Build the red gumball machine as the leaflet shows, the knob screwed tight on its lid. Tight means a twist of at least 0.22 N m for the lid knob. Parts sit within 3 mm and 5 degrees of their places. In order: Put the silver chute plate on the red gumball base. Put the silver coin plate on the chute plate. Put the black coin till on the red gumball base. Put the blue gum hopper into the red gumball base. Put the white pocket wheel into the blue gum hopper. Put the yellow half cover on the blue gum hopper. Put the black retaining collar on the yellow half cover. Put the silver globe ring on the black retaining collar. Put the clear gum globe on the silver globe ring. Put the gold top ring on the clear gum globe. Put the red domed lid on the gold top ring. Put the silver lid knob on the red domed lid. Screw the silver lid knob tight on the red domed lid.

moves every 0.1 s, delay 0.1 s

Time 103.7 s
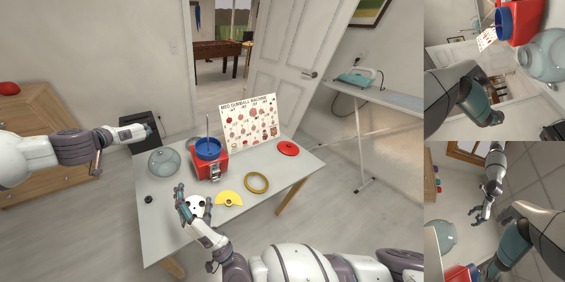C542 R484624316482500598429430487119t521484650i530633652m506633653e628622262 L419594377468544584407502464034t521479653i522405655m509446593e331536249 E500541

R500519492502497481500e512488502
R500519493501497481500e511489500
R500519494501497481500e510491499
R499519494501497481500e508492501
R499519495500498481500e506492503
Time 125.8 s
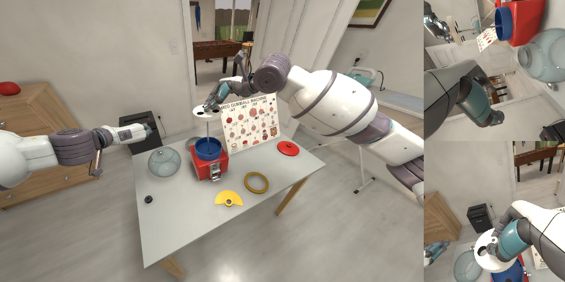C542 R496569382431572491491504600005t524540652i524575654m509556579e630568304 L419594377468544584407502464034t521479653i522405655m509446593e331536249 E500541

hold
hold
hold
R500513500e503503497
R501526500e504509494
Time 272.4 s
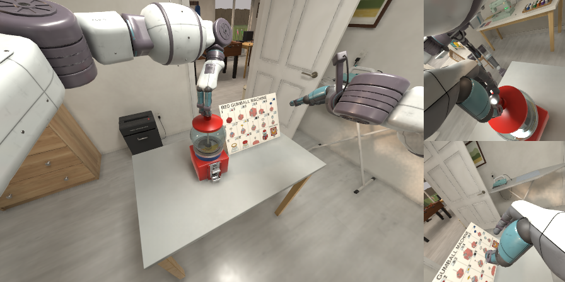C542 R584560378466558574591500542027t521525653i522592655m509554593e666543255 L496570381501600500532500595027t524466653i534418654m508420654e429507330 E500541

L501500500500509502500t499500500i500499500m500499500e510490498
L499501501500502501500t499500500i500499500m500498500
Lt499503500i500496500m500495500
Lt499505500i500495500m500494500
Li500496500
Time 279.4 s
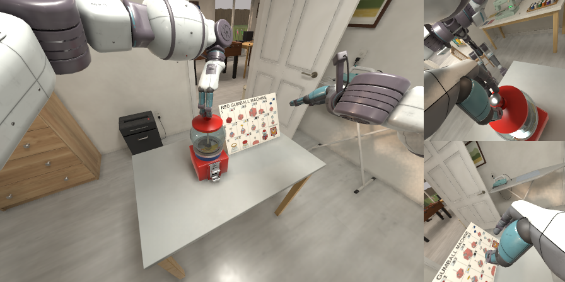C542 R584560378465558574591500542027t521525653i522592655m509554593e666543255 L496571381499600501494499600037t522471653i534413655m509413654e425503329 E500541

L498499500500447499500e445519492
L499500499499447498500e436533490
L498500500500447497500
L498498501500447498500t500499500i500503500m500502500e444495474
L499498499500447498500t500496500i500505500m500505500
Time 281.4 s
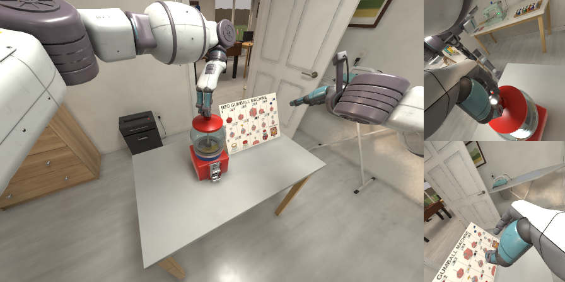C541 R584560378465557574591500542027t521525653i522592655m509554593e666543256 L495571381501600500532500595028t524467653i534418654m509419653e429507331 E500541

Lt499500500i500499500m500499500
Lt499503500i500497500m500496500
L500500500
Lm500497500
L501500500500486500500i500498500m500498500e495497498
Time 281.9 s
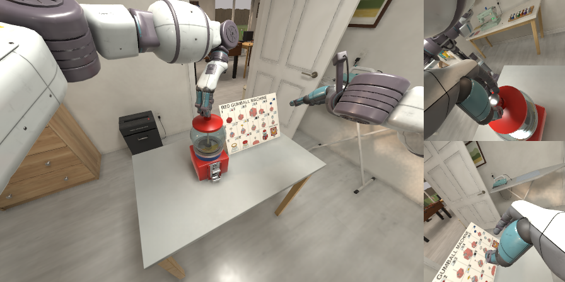C542 R584560378465558574591500542027t521525653i522592655m509554593e666543255 L496571381500600500533500594034t523470653i534416654m509415653e430507331 E500541

L500500500500468500500t499501500
L498500501500457500500m500498501e472500494
L498501500500453499500i499499501
L499499500500452499500t499501501e457498488
L499499499500453499500e450510488
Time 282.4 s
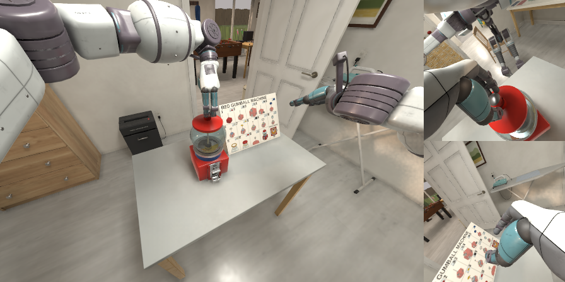C542 R584560378465558574591500542027t521525653i522592655m509554593e666543255 L496571381499600500461499592037t522471653i534413655m509413654e416506327 E500541

L499499500500453498500e445517486
L499500500500453498500
L498500500500453498500
L499498499500453498500t500498500i500503500m500501500e457483473
L500498499501453498500t500494500i500506500m500504500
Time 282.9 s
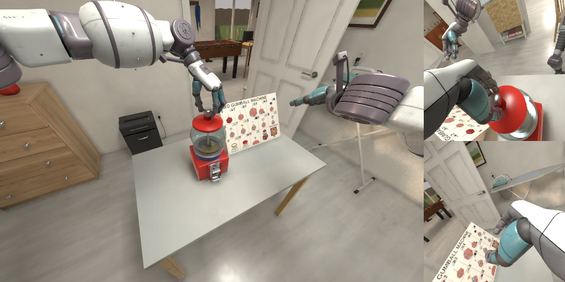C542 R584560378465558574591500542027t521525653i522592655m509554593e666543255 L495571381498600499404498529037t522471654i533414655m509413654e392507317 E500541

L501498499501454498500t500494500i500507500m500505500e472467470
L500500499501469498500t500494500i500506500m500505500
L500499499501490498500t500500499i500502499m500505500
L500501501500513499500t500496499i500504499m500501500
L500501502500533500500t502484496i499508498m500505498e513528520
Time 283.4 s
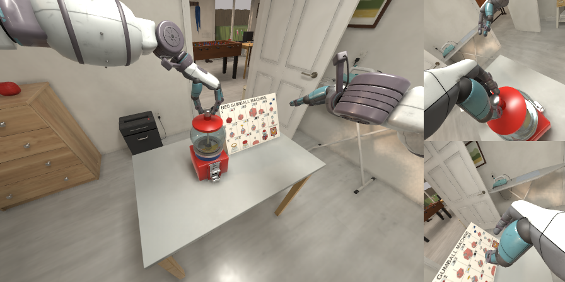C541 R584560378465557574591500542027t521525653i522592655m509554593e666543256 L495571381500600500400500494028t521468653i534420655m509419655e385500311 E500541

L500501501500544500500t503474493i498513497m500509496
L501501501500547500500t503469490i498517495m500512495e536525529
L501501501499547501500t502472491i498516495
L502501500500547501500t501474492e548512526
L502501500500547501500t501476493i497515495m499510496
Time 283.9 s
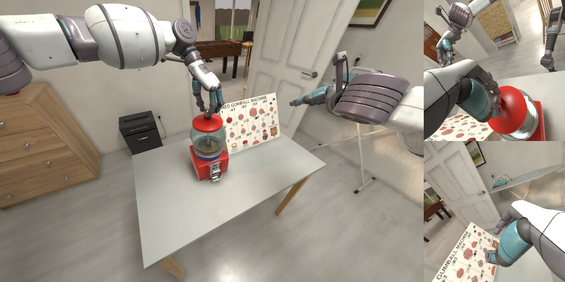C542 R584560378466558574591500542027t521525653i522592655m509554593e666543255 L495571381501600500429500570024t522465653i534420655m509420654e402512324 E500541

L502501500500547501500t501478494i498514496m499509497e549503518
L502501500500547502500t501480494i498512496m499508497
L502501500500547502500t501483495i498511497m500507497e544499511
L502501500500547502500t501492498i499505499m500503499e540495508
L502501499501547502500t501500500i499500500m500499500e537475501
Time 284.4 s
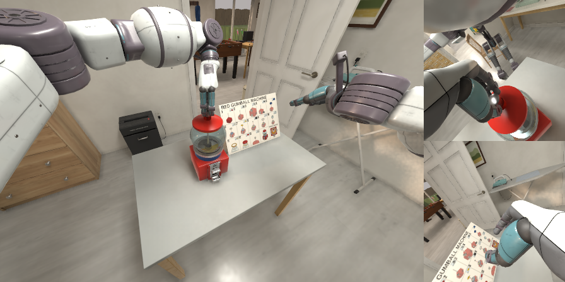C542 R584560378466558574591500542027t521525653i522592655m509554593e666543255 L495571381501600500507500600025t522465653i534420655m508420654e424513331 E500541

L501500500501533502500t500501500i500499500e527469496
L501500500500515502500m500499500
L500501500500504501500t499500500i500500499m500499500
Lt499501500i500499500m500498500
Lt499505499i499494499m500494500
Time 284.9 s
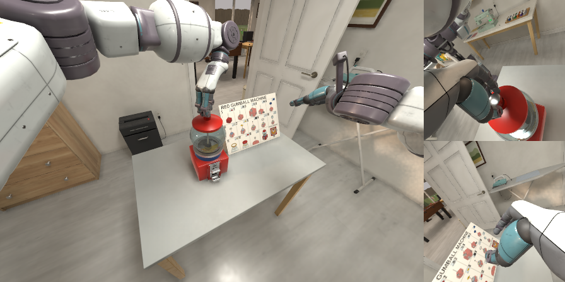C542 R584560378465558574591500542027t521525653i522592655m509554593e666543255 L496571381500600500537500593029t522468653i535418655m508418654e431506330 E500541

L500500500500499500500t499506499i499492499m500494500
L501499500500486500500t500503500i499495500e494499498
L500500500500468500500i500499500m501499500
L499500500500457500500e474502496
L498501501500453499500t500499500e467498493
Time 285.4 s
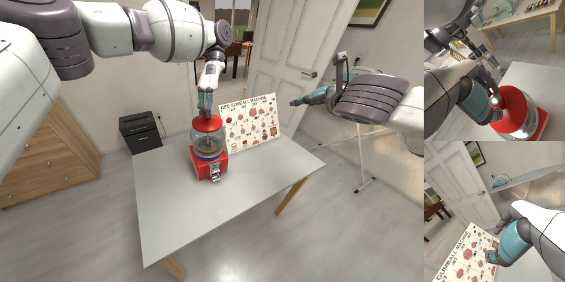C542 R584560378465558574591500542027t521525653i522592655m509554593e666543255 L496571381499600500498500600039t521472653i534412655m509413654e425506330 E500541

L498499501500452499500
L499499499500453499500e450511489
L499499499500453499500e446519488
L499500500500453498500
L499499500500453498500e452494477
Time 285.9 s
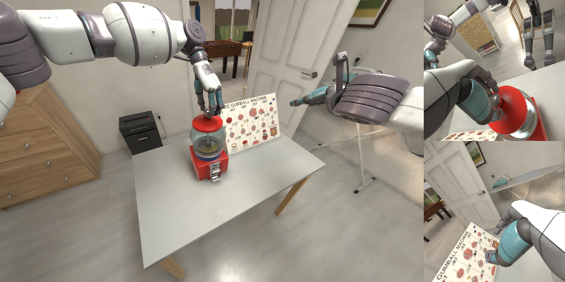C542 R584560378465558574591500542027t521525653i522592655m509554593e666543255 L496571381498600500422498563038t521471653i534412654m509413654e401510323 E500541

L499497500500453498500e457482473
L500498499500453498500t500496500i500504500m500503500e463475471
L500500499501454498500i500507500m500504500
L500499499501469498500t500496500i500504500m500504500e482475478
L499499499501489498500t500501500i500505500m500504500
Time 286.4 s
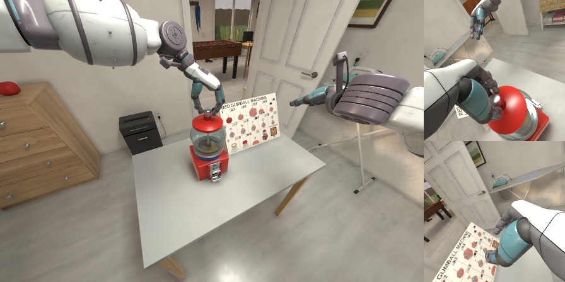C541 R584560378465557574591500542027t521525653i522592655m509554593e666543255 L496571381499600499400499490031t521468653i534418654m509416654e386497311 E500541

L500500501501513499500i500504500m500504500
L500502501500534500500m500504500e514529521
L500502502499544500500t501492499i499502499m500502499
L501501501500547500500t502480495i498508497m499507497e535525528
L500501500500547501500t503470491i498513496m499511495
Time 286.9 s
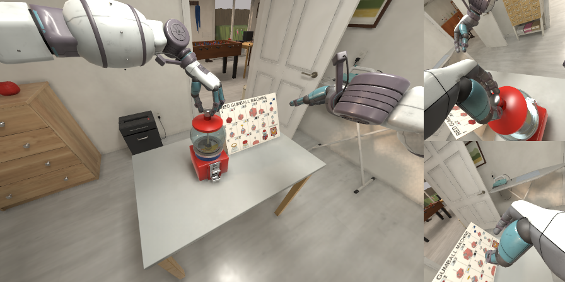C542 R584560378466558574591500542027t521525653i522592655m509554593e666543255 L495571381501600501411500545026t522466653i534419654m509420654e394508319 E500541

L501500499500547501500t502471490i498516495m499512495e546512524
L501500499499547501500i498517495m499513495
L501500499500547502500t503472491e549503518
L501500499500547502500
L501500499500548502500t502474492i498515496m500511496e544499511
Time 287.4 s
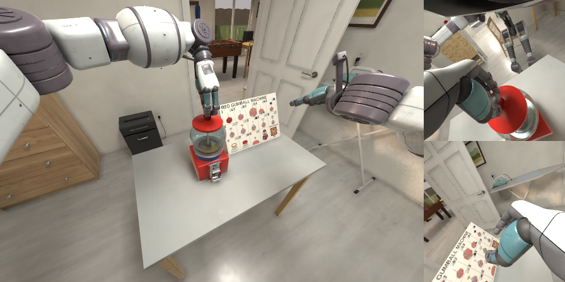C542 R584560378466558574591500542027t521525653i522592655m509554593e666543255 L495571381501600500476500597024t521465653i534420654m508422653e417513330 E500541

L501500500500548502500t501488497i499506498m500504498e540493507
L501500500501546502500t500499500i500499500m500499500e536472499
L500500500501533502500t500501500e526470496
L500500499500515502500m500499500
L499500500t500501500i500499500m500499500
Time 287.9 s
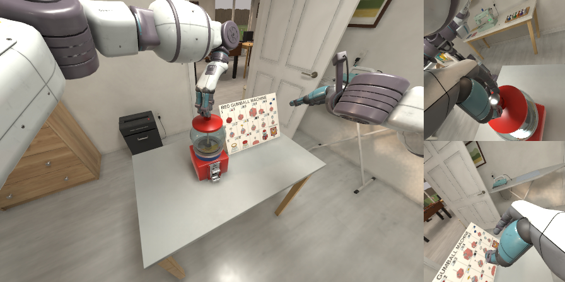C541 R584560378465557574591500542027t521525653i522592655m509554593e666543256 L496571381500600500540500592028t522467653i534418655m508420653e431505331 E500541

Lt500501500i500498500m500498500
Lt500503500i500496500m500496500
Lt500503499m500496500
Li500498500
L501500500501488500500t500501500i500499500m501498501e497499500
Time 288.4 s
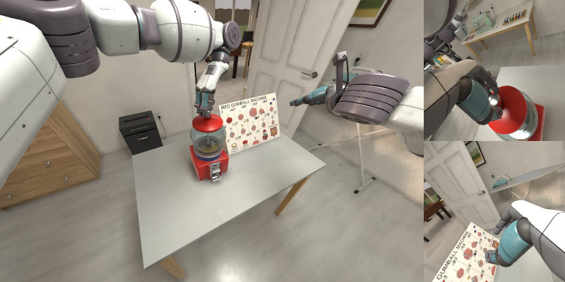C541 R584560378465558574591500542027t521525653i522592655m509554593e666543255 L496571381500600500538500593036t521470652i534414655m508415653e431505330 E500541

L500500500501469500500m501498501
L499500501500457499500e476502497
L498500501499454499500i500499500
L498499501500453499500m500499500e462498491
L499500500500453498500e451508489
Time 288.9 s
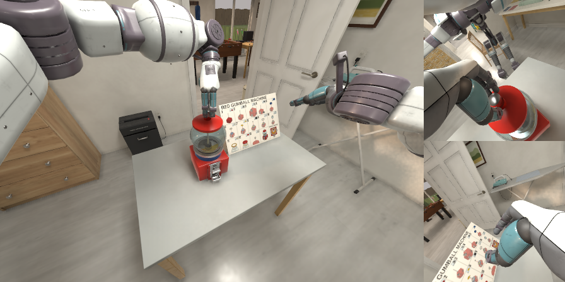C542 R584560378465558574591500542027t521525653i522592655m509554593e666543255 L496571381498600501461499592037t521471653i534413655m509413654e419505328 E500541

L499499499500453498500e444522489
L498500499499453498500e443525486
L498498501500453498500t500501500
L499499500500453498500
L500498499501453498500t500497500i500504500m500504500e459480472
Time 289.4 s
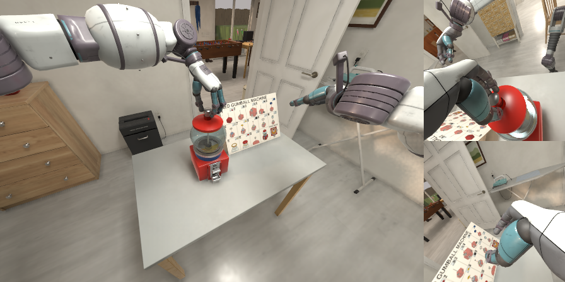C542 R584560378465558574591500542027t521525653i522592655m509554593e666543255 L495571381498600499405499530038t521471653i534413655m509413654e393510319 E500541

L500499499501453498500t500495500i500505500m500505500
L500498499501466498500i500505500
L500500499500487498500i500505500m500505500
L500501501500511499500t500501500i500501500m501500500e504509506
L500502502500532500500t501492499i499504499m500504499
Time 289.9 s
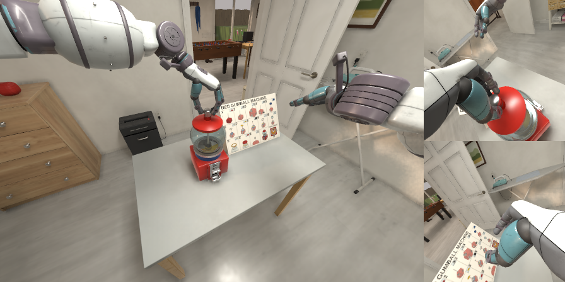C541 R584560378465557574591500542027t521525653i522592655m509554593e666543256 L495571381500600500400500499029t521468653i534419655m509418655e385504313 E500541

L501501502500543500500t502480495i498509497m500509496e528525525
L501500501500547500500t503470490i498514495m499514494
L501500500500547501500i498514495m499512495e545515527
L502500500500547501500t502471490i498516495m499514495e547510523
L502499500500547501500
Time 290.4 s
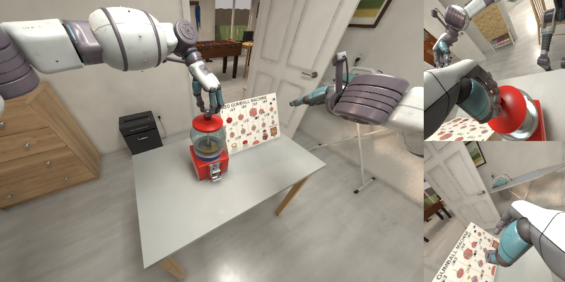C542 R584560378466558574591500542027t521525653i522592655m509554593e666543255 L495571381501600501432500574024t523464652i534419654m509420653e403514325 E500541

L502499500500547501500t501472490e549504518
L502500499500547502500
L502500499500547502500t501474491i498515496m500512495e544497511
L502500499501547502500t500487497i499507498m500506498e540484506
L502500499501547502500t500499500i500499500m500499500e539460497
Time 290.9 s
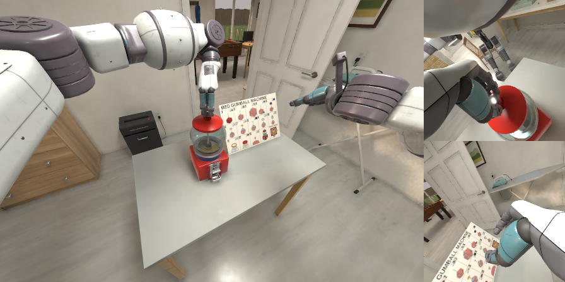C542 R584560378466558574591500542027t521525653i522592655m509554593e666543255 L496571381501600500512500599024t522465653i534420654m509420654e425514331 E500541

L501500500501535502500t500501500e529462494
L500500500500517502500i500499500m500499500
Lm500499500
Lt499500500i500499500m500498500
Lt499503500i500495500m500495500
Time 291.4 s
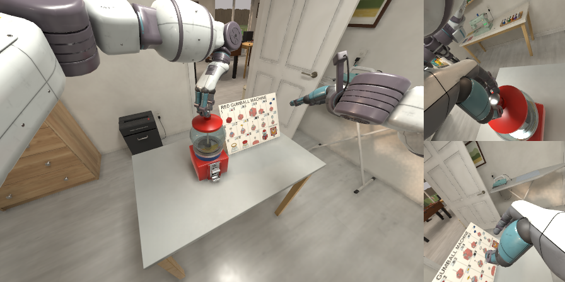C542 R584560378465558574591500542027t521525653i522592655m509554593e666543255 L496571381500600499543501590030t522467653i534417654m509418654e432504330 E500541

Lt500504500m500495500
Li500498500
L501500500501495500500i499500500
L500500500501479500500t500501500i499500500e492501500
L499500500500462499500t499500500e483501499
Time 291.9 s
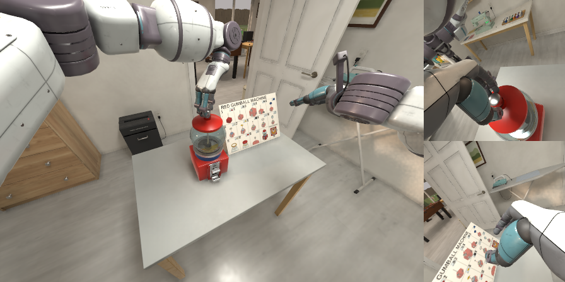C542 R584560378465557574591500542027t521525653i522592655m509554593e666543255 L496571381499600501523499597037t522471653i533414654m509413654e430505330 E500541

L498500501500455499500i500499500
L498500501499453499500e466499492
L499499500499453499500e459503491
L499499500500453499500e448516490
L499500500500453498500e442528489
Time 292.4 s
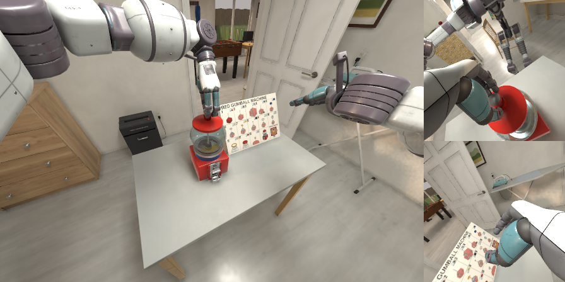C541 R584560378465557574591500542027t521525653i522592655m509554593e666543255 L496571381498600500441498581038t521471653i533413654m509413654e412507327 E500541

L498500500500453498500
L498500500500453498500
L499498499500453498500t500499500i500501500m500501500e455487474
L500499499501453498500t500496500i500504500m500504500
L500499499501458498500e471473473
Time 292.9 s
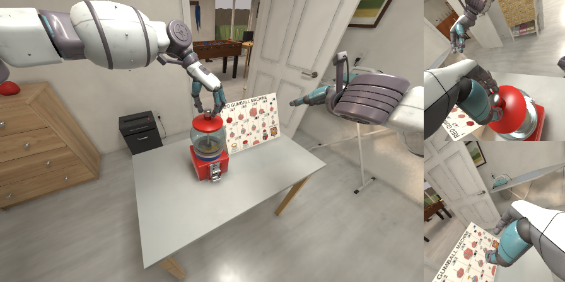C542 R584560378465557574591500542027t521525653i522592655m509554593e666543255 L496571381498600500401498516036t521470653i533414654m509414654e388506316 E500541

L499500499501477498500t500496500i500504500m500504500
L500500500501499499500t500502500i500504500m500504500
L500502501500522499500t500502500i500504500m500504500
L500502502500539500500t500499500i500499500m501500500e523528524
L500502502500546500500t501486497i499504498m500504498e535522527
